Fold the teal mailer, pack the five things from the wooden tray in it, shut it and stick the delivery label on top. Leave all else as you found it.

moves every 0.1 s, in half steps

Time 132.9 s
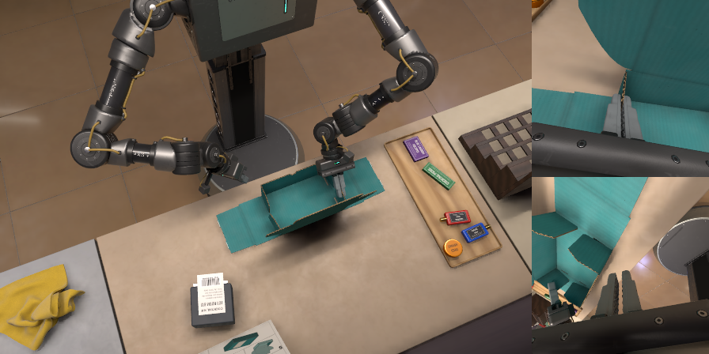C566 R484829386548588501418545535007e393762381 L565837377524561424406497467002e605750434

R415554465447456482493 L504512502500500511500
R418558462446458480500 L506512502499500513500
R423560460447462476500 L506512502498502514500e504494500
R433566457449466466500 L507514503497502518500e508500506
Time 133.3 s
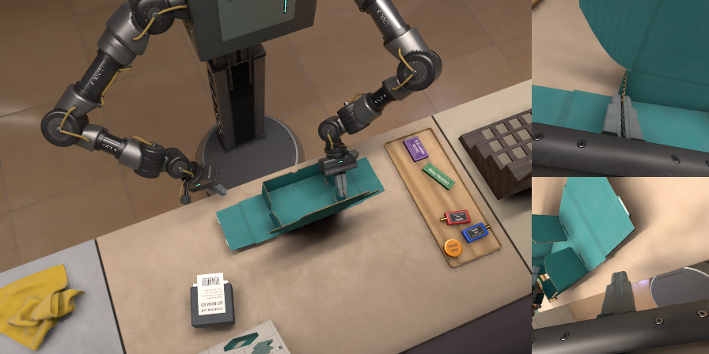C566 R469841379562577488422562493000e371761397 L566837377519560423406488467002e605746432

R447566456453472461500 L509514504496500520500e513506512
R465546469467482469500 Le509508510
L502512501
hold
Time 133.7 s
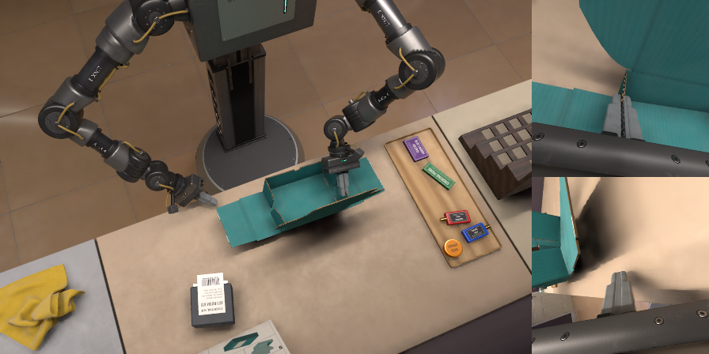C566 R463848374576563482435571473000e366764405 L567837378516559421407481467002e607746434

R503502499500502500500 L500512500501502503500
hold
hold
hold
hold
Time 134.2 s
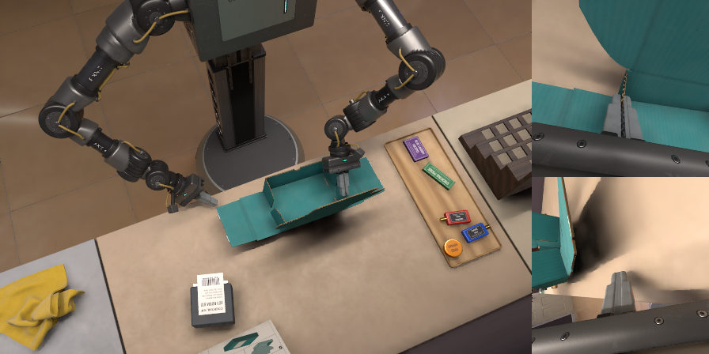C566 R463848374576563482435571473000e366764405 L567837378515559421407480468002e607746433

hold
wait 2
R516502461
R531502424
R541500400
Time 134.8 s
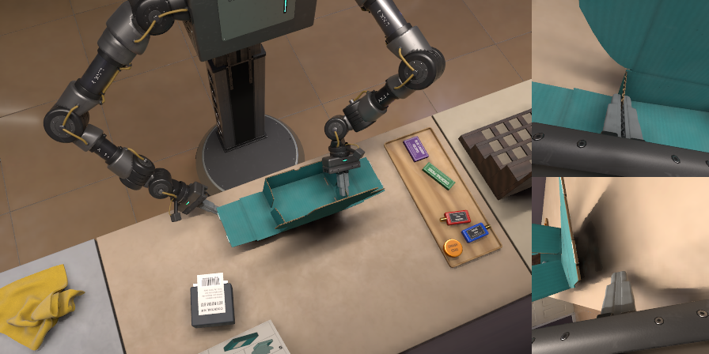C566 R467848365576563482435571473000e369765403 L567837378515559421407480468002e607746433

R541500400e555510449
R538498401
R537494409 L498512499503500499500
R535472445502500496500 L496512498504500495500e507518514
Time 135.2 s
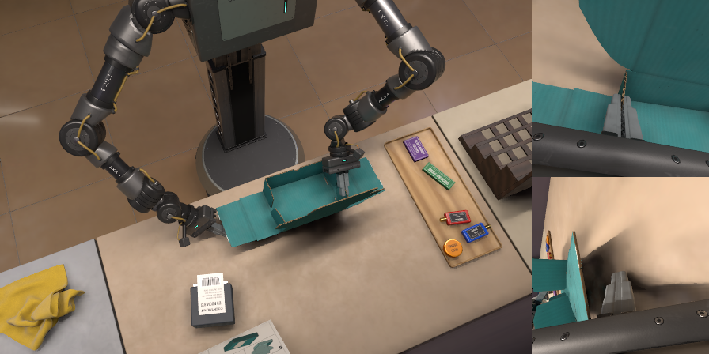C566 R474847347576562482435571473000e380768393 L567837378515559421407481468002e607746433

R535444484505500489500 L494512498506500490500e508526518
R537438511509500478500 L493510497509500484500e505534519
R541444515512500470514 L491510496509500482500e501536518
R545458516511500472507 L491512496509500484500
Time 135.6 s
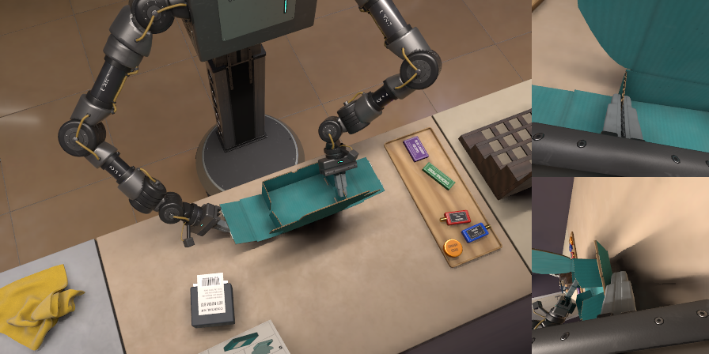C566 R482836348585551486447582478003e381767392 L565837377522561424406492467002e608751437

R548460515509500478513 L493512497508502486500
R549464518 L494512498506502490500
R551466519502500496525 L496512498505502493500
R553474519498500506500
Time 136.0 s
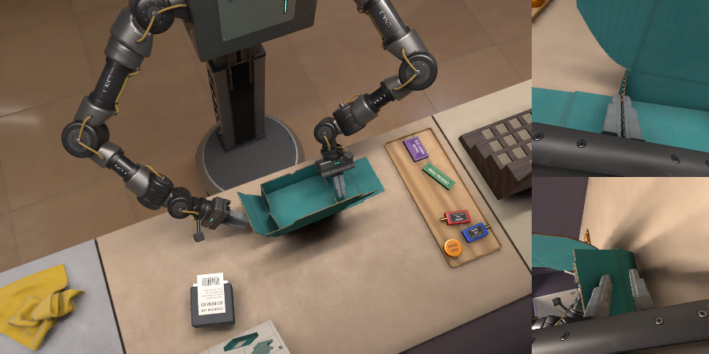C566 R491829352588546487453586481029e382769392 L564837377526562426406499466002e607754438

R553484519495500511517
R554492520492500519500
R556496521491500522516
R556502521491500527500
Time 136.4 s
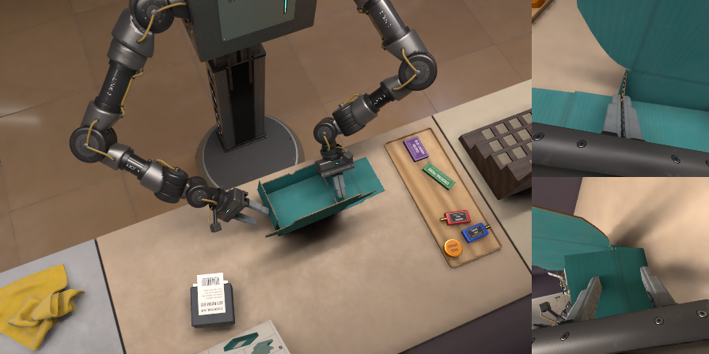C566 R502827356581556484442578476059e388770389 L564837377526562426406499467002e607755438

R556506521490498530504
R553514519488500534500
R549522518486500535500
R540526514485500537500
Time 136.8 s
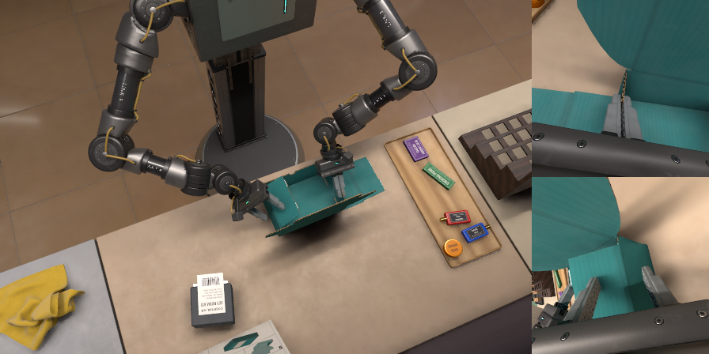C566 R511830360567571478426560470061e400771383 L564837377526562426406499466002e607755438

R529526510486498540500
R519526506485500541500
R512528503484500543495
R506530500484500543500
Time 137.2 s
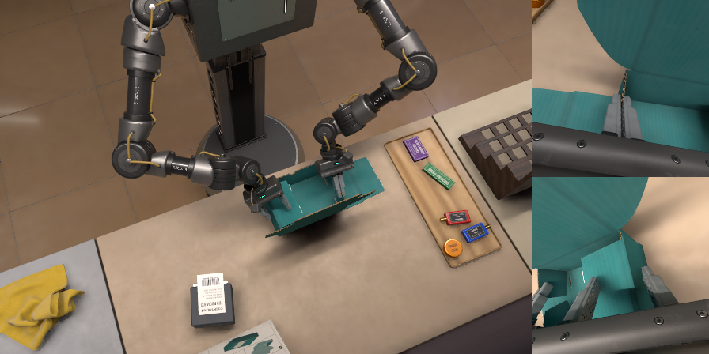C566 R514834361546583469413535464061e416771378 L564837377526562426406499466002e607755438

R502532501484500543488
R498540499484500543500
R494546498487500542493
R494554498491500533500
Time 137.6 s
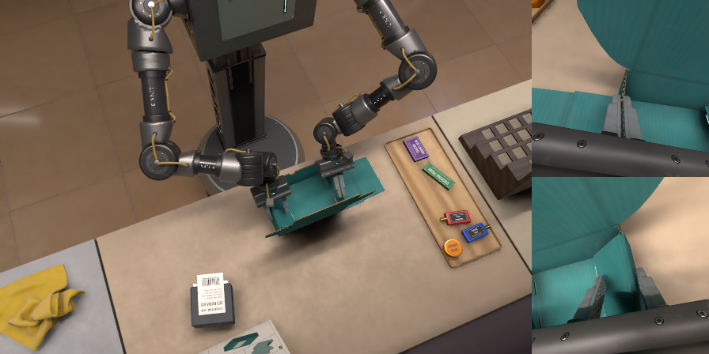C566 R514840361522589459408506462044e434771376 L564837377526562426406499466002e607755438

R499550497494500519500
R499534497499500508497
R496520500501500503488
R496512500
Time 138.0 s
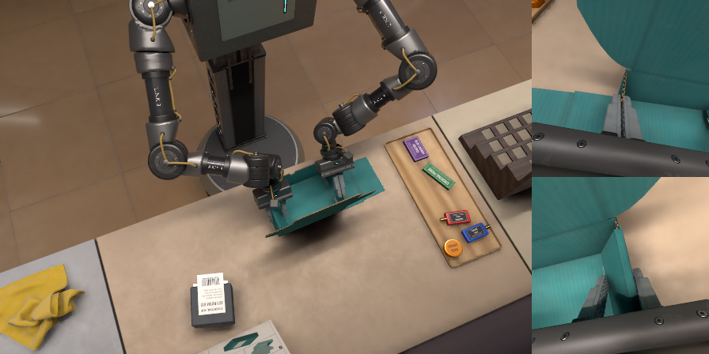C566 R513844361518589457408500462036e439772377 L564837377526562426406499466002e608755438

R496510500502500501490
R492510499502502501490
R492510499502502501490
R490510498502502501490
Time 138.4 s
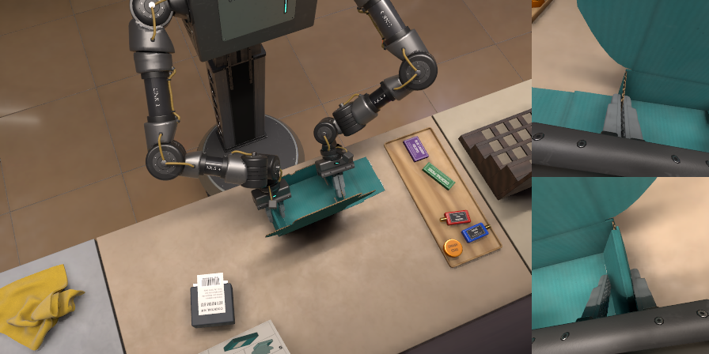C566 R512844360519589458408501461029e437772377 L564837377526562426406499467002e608755439

R488510497501502503490
R484510496501502503490
R485510494500502504490
R485510494500502504490 L501510498501500498500
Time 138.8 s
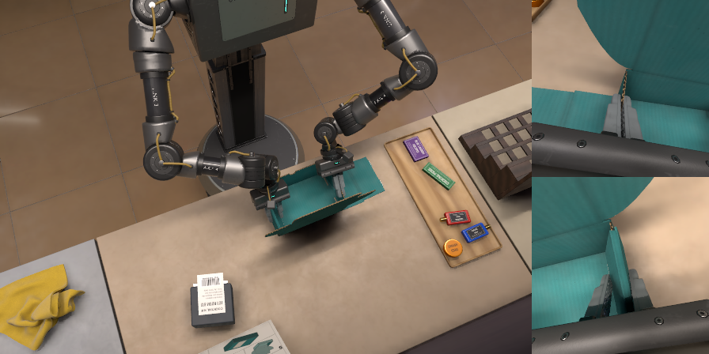C566 R512844360519589458408502461025e436772377 L564837377525562426406499467002e607755438

R487510495500502504490
R487510495500502504490
R489510495500502504490
R489510495500502504490
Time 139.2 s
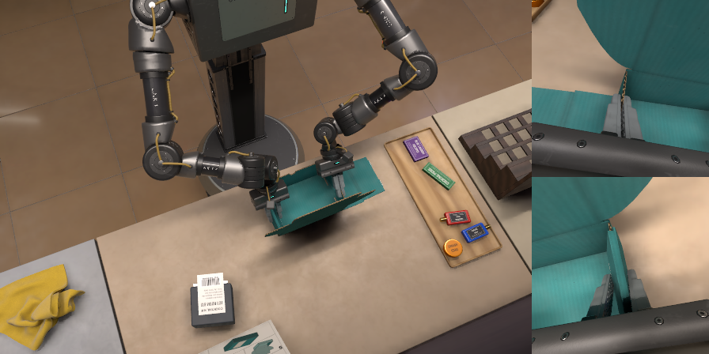C566 R511844360519589458408502461021e435771377 L564837377526562426406499467002e607755438

R491510496500502504490
hold
R491510496
R491508496
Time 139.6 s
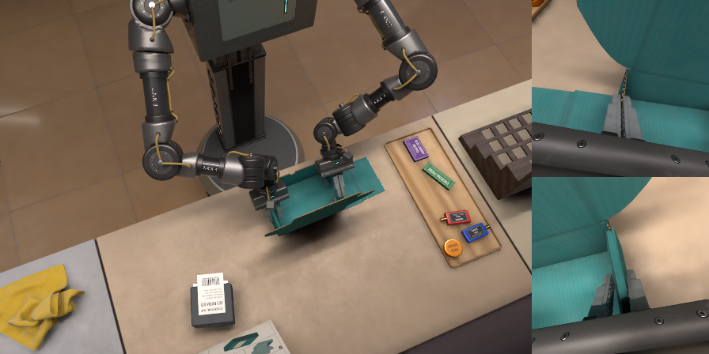C566 R511844360519589458408501461019e435771377 L564837377526562426406499467002e607755438

R491504496500502504490
R493500497
R493496495501502503491
R495496496501502503492
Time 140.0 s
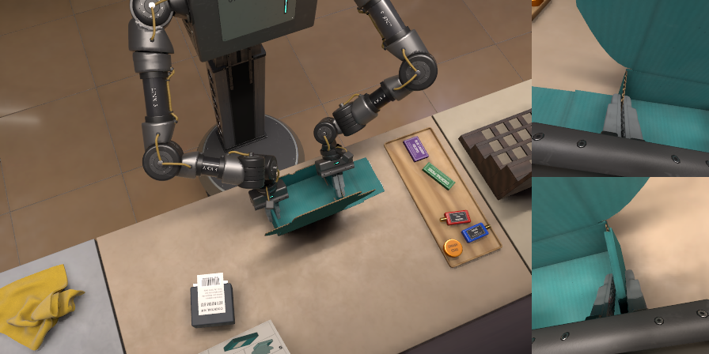C566 R510843360518589458408501462015e435771377 L564837377525562426406499467002e607755438

R495498496501502503492
R497500497501500503492
R497502497499500502493
R499502497500502500494
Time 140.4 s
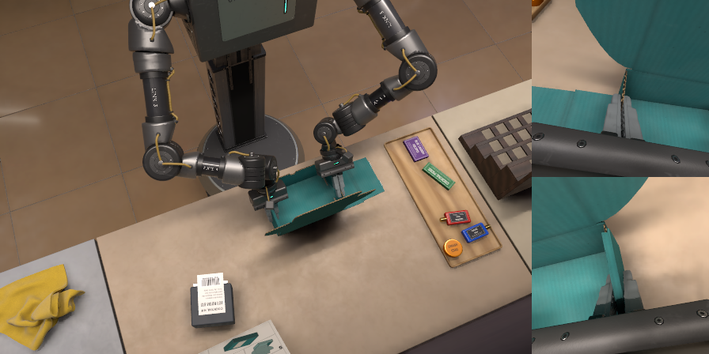C566 R510843359517589458408500462010e436771377 L564837377525562426406499467002e607755438

R500502500500502500495
R500500500500502500495
R502500501500500500495
R503500499
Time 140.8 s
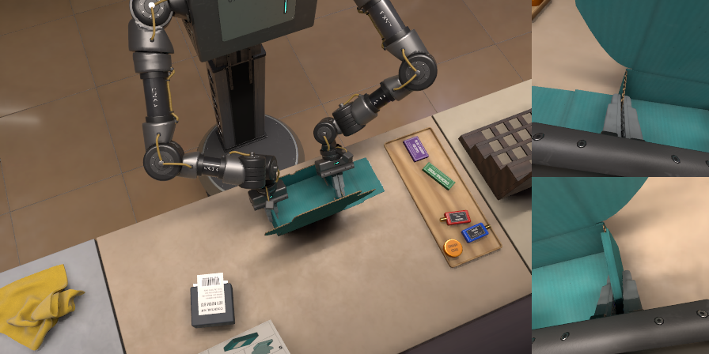C566 R510843359517589458408499462008e436771377 L564837377525562426406499467002e607755438

hold
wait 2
R502508501501502498509 L501508498501500498509
R502516501
R502522501
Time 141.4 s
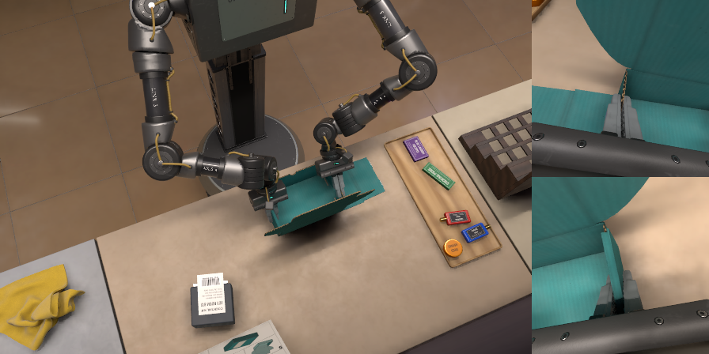C566 R510844359518589458407500462010e435771377 L564837377526562426406500467003e607755439

R500526500500500500509
R500532500502500501500
R500532500502500501509
R500532500
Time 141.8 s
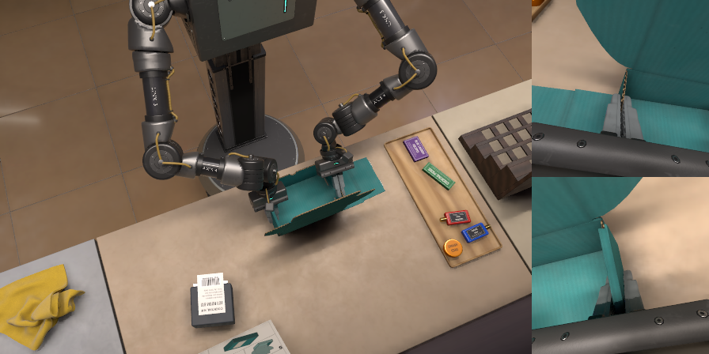C566 R510846360517590459408500462011e435772377 L564837377526563426406500467003e608755439

R499534497 L500506496499502497519
R501534498
R502534496 L500504496
L497498497
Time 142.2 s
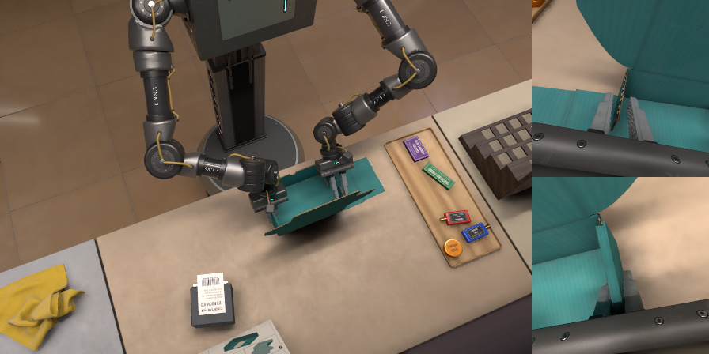C566 R510847360516591462407500462011e436772378 L564837378526562426406500467022e608755439

R502528494 L496486498
R502512494 L493454506
R502498494 L493426512
R502496494 L495440511
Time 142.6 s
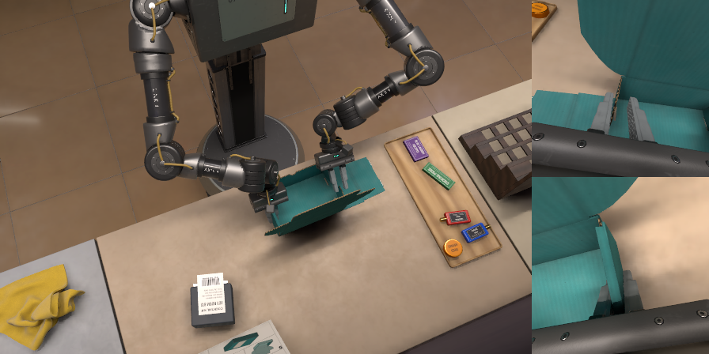C566 R510847360517590461407501462010e436772377 L563827380526562426405500467022e611754442

hold
hold
hold
L501500498
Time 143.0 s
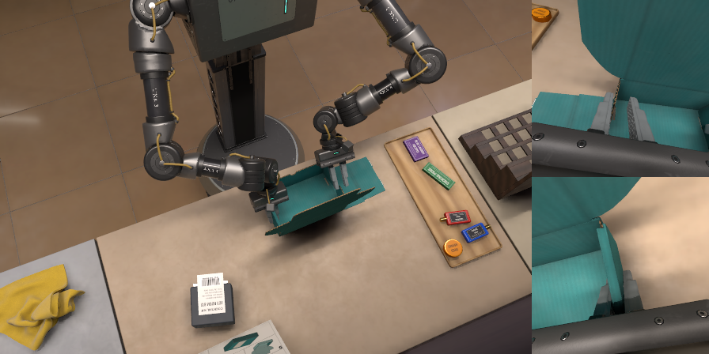C566 R510846360517590459408500462010e436772377 L563826380526562426405501467022e613755444

R496506498496500498490 L502500501501500503490
R487504495497500497500 L509502530512500522500e539520557
R474504489499500493500 L519504564524502547478e575528613
R466504488499500491500 L531504593533504563500e591504630
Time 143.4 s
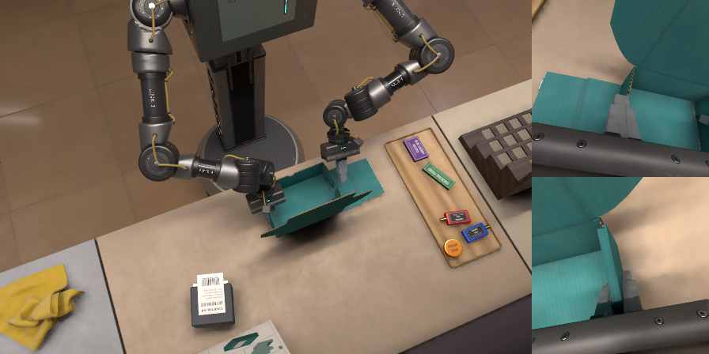C566 R507846358519590460407503463009e433771377 L565826388512573433407485467000e620758454

R464504487499498491500 L534504601535504568500e590472623
R471504490499498491500 L532522595524504562500e574478632
R480504492501500492500 L529546583508504553500e552504647
R489504495501500492500 L529566577494502545500
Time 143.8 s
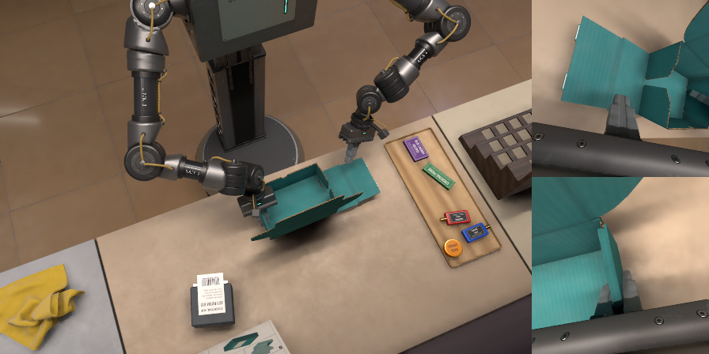C566 R503846356524589462408509463008e424770376 L571832406479579442418454466000e634756480

R494504498499498491500 L533572572488500540500
R498504499499498493500 L536574571484500539500
R496504498500500494500 L536574565482500538500
R496504498500500494500 L536550517487500527500
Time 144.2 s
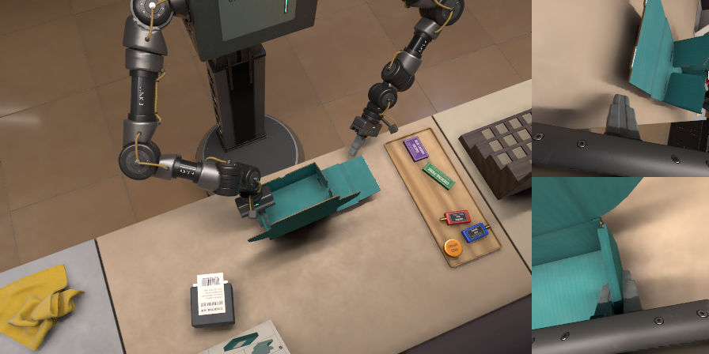C566 R503846356528589463408513463008e420769376 L578847419461565435433431471000e635761502

L537524457
L536504413
L538502401
L538500401
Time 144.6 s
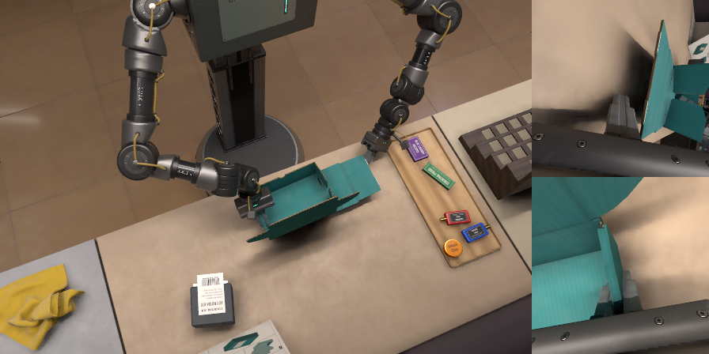C566 R502846356529589464408515463008e419769376 L585848403459563434435429473000e633763495

L536498407e486500429
R500504500494500504500 L514476430497500507500e492496451
R500504500494500510500 L484448459492500519500e502492486
R502506501492500514500 L461436480488500530500
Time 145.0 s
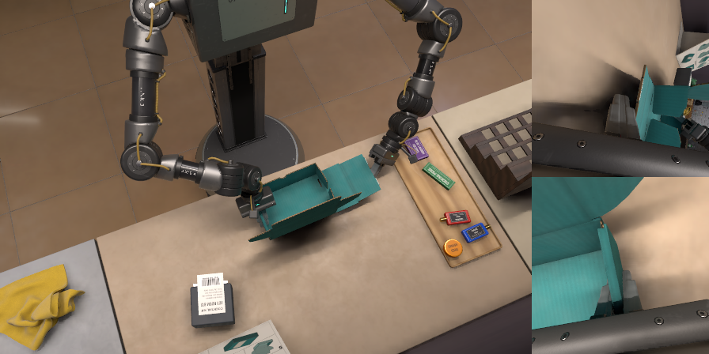C566 R503846356525589462408510463008e422769376 L586842391454557432441423475000e632763486

R502504501489498515500 L449438481485500537514
R502504501491498511500 L449446481488500530508
R502504501494500508500 L454452479495500513517
R500504500496500505500 L454460479498500499500
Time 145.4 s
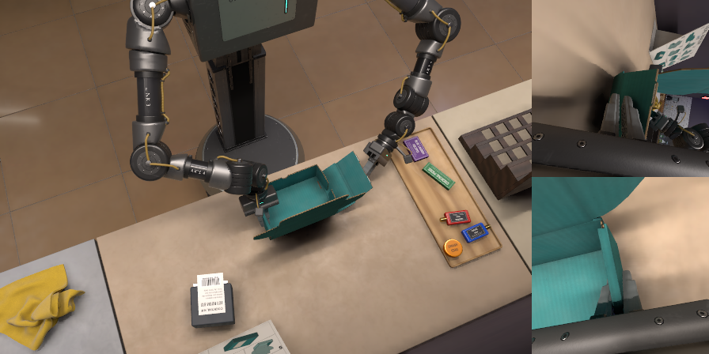C566 R503846356518590460407502462008e427770376 L577831387446545429454413481006e631764487

R500504500 L454468481500500494527
L452476480503500493500
L450484480505500489522
L448494479507500483500
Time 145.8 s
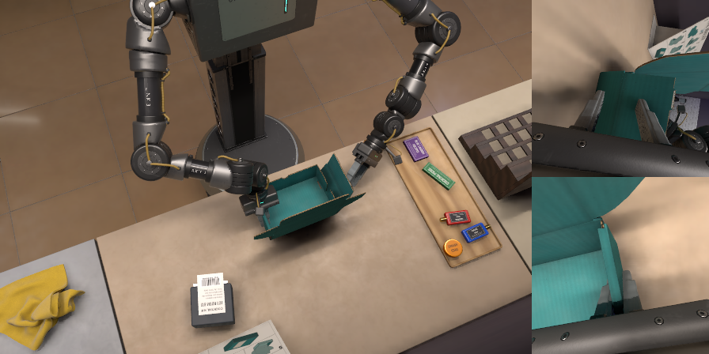C566 R503846357518590459407501462008e428770376 L567827383449550430448417479048e630764482

L446498478509500478512
L446504480511500472500
L446506478513500469503e474490427
L447514481514500467500
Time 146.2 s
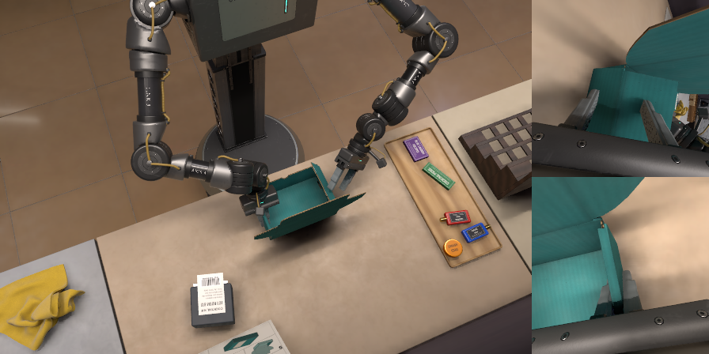C566 R503846357518590459407501462008e428770376 L557828379460564434434430472061e626763471

L450520480514500465500
L460526486517502464500
L476526490518502462500
L489524495516500461500
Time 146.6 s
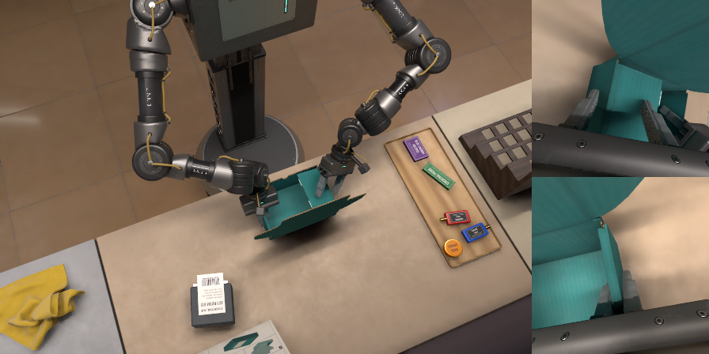C566 R503846356517590459407500462008e429770376 L551832376478578442419452467062e618761455

L493524497517500459495
L494528498517500459500
L498530499517500459488
L504536502519500460500
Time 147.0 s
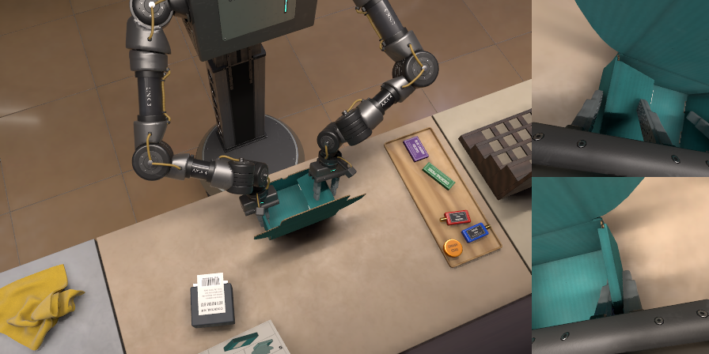C566 R503846356516590459407500463008e429770376 L550836376501587450409480463050e607759441

L504540502518500462493
L504544502515500469500
L502546501509500482497
L502536501505498493500
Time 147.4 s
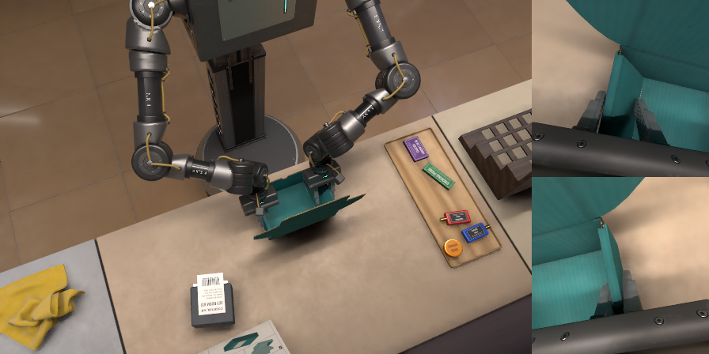C566 R503846356517590459407500462008e429770376 L551843376517589457407499462043e594761433

L501524503503498499490
L501510503
L499506502501500503490
L503504503501500503490
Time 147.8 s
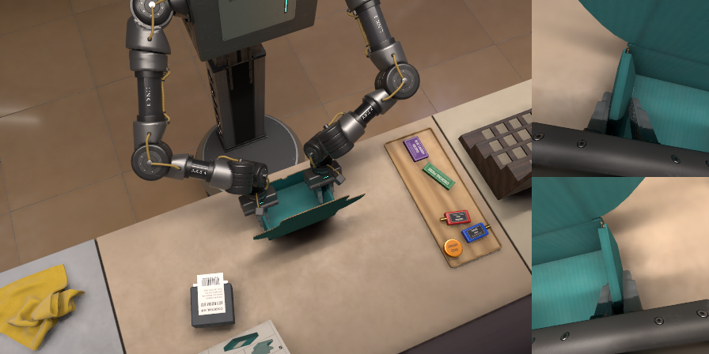C566 R502846356516590459407500462008e428770376 L553844377518589458408500462026e594761433

L501504503501500503490
L505502504501500503490
L503500503501500503490
L507500503499500502491
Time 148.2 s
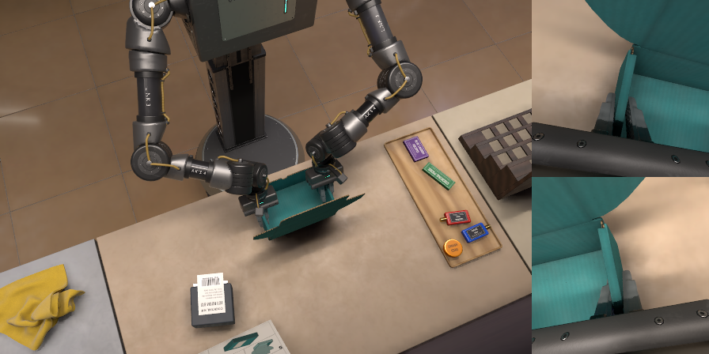C566 R502846356517590459407500462008e428770376 L554844377517589458408499462015e596761434

L507500503500500500492
L507500503503500499493
L504500502503500499493
R502504501 L500502500500500500495
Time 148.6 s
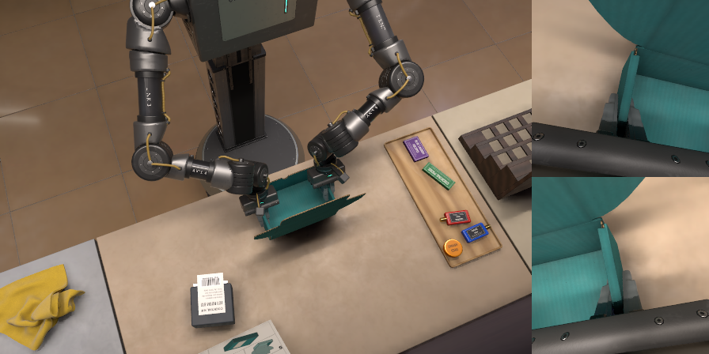C566 R503846356517590459407500462008e428770376 L555844378517589458408500462009e597761434

R502504501496500498500 L498500499500500500495
hold
hold
hold
L498508499499500502509
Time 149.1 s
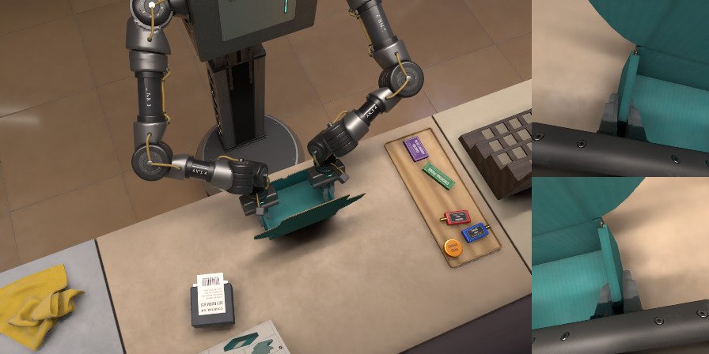C566 R503846356517590459407500462008e428770376 L555844378517589458408500462009e597761434

L498516499
L498522499
L498530499500500500509
L498530499
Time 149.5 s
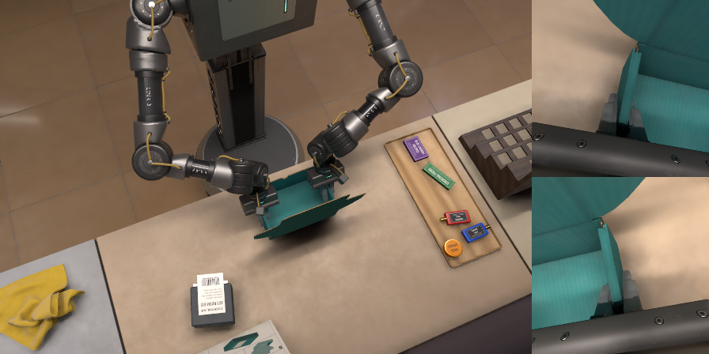C566 R503846357516590459407500462008e429770376 L555846378517589458407500462010e596762435

L498528499
R503504499 L498528499
L499530497
L499530497
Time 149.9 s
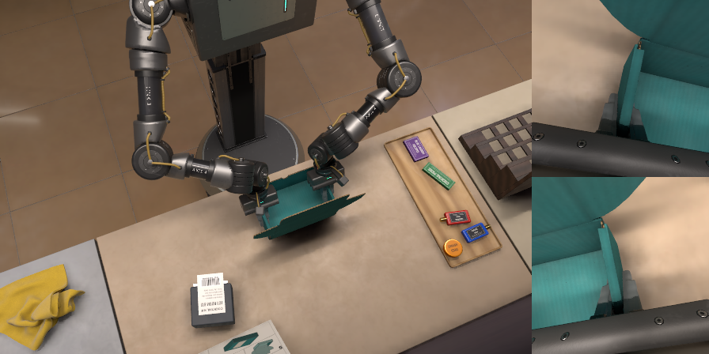C566 R503846357516590459407500463008e429770376 L555847378516590460407500462010e596762435

hold
L500528496
L500524496
L502510496e502502501
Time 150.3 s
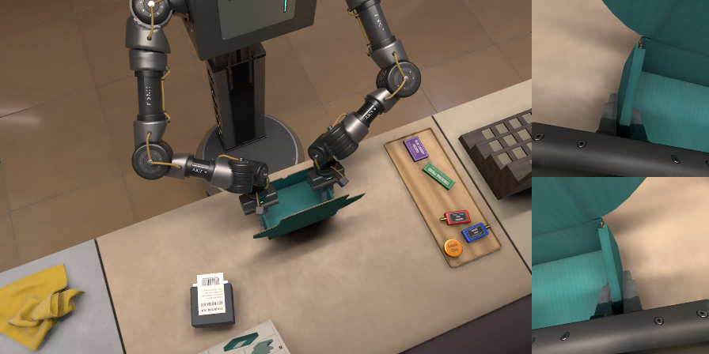C566 R503846357516590459407500463008e429770376 L555848378516591461407500462010e595762435

L502496496
L500494496
L500496496
hold
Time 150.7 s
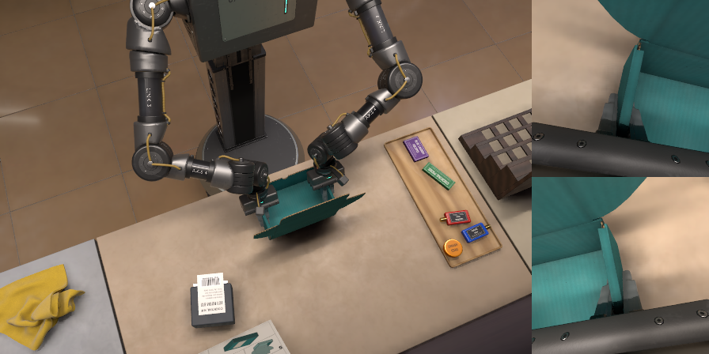C566 R503846357517589459407500462008e428771376 L555847378517590460408500462010e596762434

hold
hold
R503514499498500499509 L499508497
R503520499 L499514497
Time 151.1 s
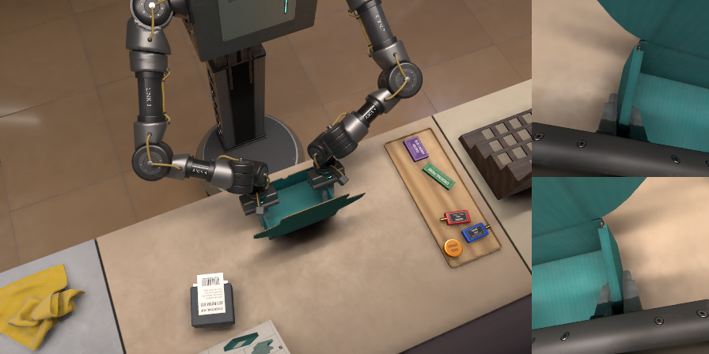C566 R503846357516590459407500462008e429770376 L555847378517590459408500462010e596762434

R503524499 L498520499
R503530499 L498526499
R503532499499498497509 L498530499
R503534499 L499532497
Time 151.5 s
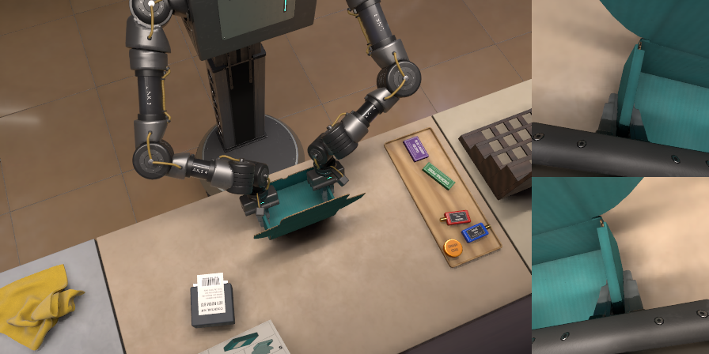C566 R503847357516590460407500463010e429771376 L555847378516590460408500462010e595762434

R501534498 L499532497
R503534497493498497500 L499532497
hold
hold
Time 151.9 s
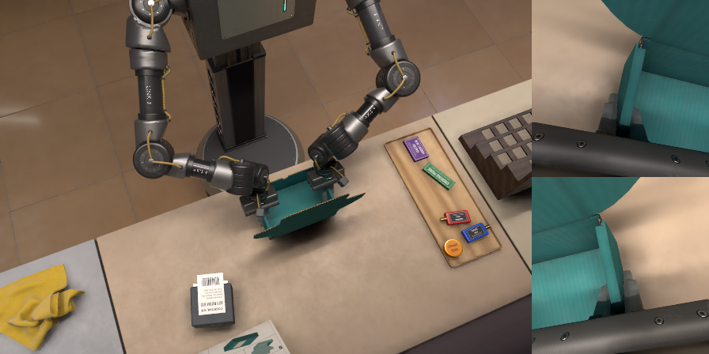C566 R503848357516591461407501463010e430771377 L555848378516591462408500461010e595762434

R502532496
R502532496490498498509
hold
hold
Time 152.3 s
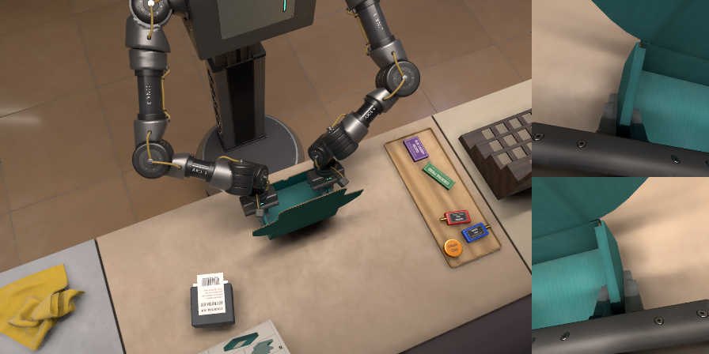C566 R503848357517591462407502464011e429771377 L555848378516591462408500462010e595762434

hold
hold
hold
hold
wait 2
